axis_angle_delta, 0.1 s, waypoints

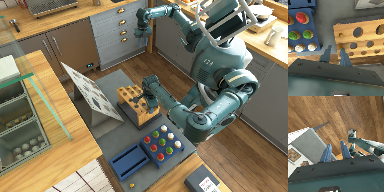R 331 -394 217, 1 0 -100, -100 -7 -1, 29. L 412 88 146, 1 -1 -100, 7 -100 1, 29. Base. Camera 574 653 966, -14 -62 -77, -97 24 -1

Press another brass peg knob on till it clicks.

right position: 0.1 0.0 0.0; rotation: -0.11 0.99 0.11 0.7
left position: 1.5 1.7 3.0; rotation: 0.97 -0.02 -0.22 0.3; gripper: 2.9
base: 0.0 0.0 0.0
